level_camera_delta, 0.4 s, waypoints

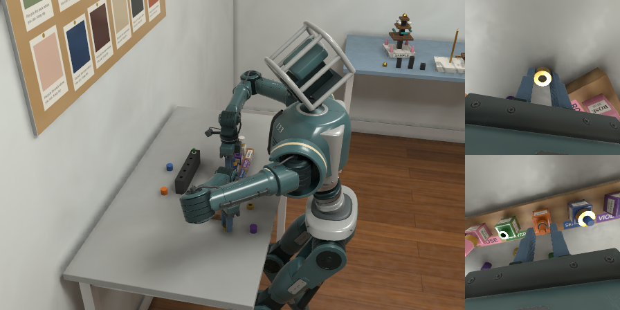R -16 1107 1649, 0 100 0, 22 0 97, 26. L -24 1187 1401, 1 100 -1, -46 1 89, 27. Base. Camera 1208, 0 54 84, 100 0 0

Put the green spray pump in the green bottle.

R463465539500500500500 L500421522500477500473 B500500500
